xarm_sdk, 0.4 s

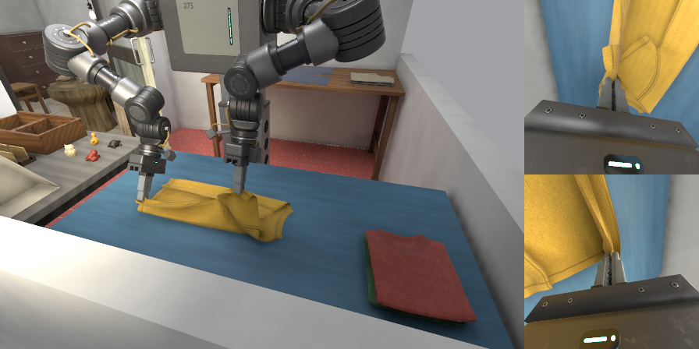R 518 -60 46, 57 2 -82, 82 4 57, 4. L 478 240 119, 33 -1 -94, -94 3 -33, 3. Base. Camera 989 496 527, -79 -29 -54, -34 94 -1
right.set_servo_cartesian([517.8, -59.6, 45.8, 145.5, 0.2, 92.7])
right.set_gripper_position(27)
left.set_servo_cartesian([477.8, 239.9, 119.2, -160.9, -0.1, -91.9])
left.set_gripper_position(26)
base.move(0.0, 0.0, 0.0)

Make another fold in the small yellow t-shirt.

right.set_servo_cartesian([515.3, -59.7, 45.5, 144.0, -0.1, 92.6])
right.set_gripper_position(0)
left.set_servo_cartesian([471.0, 238.7, 116.1, -160.0, -0.2, -91.7])
left.set_gripper_position(10)
base.move(0.1, 0.0, 0.0)
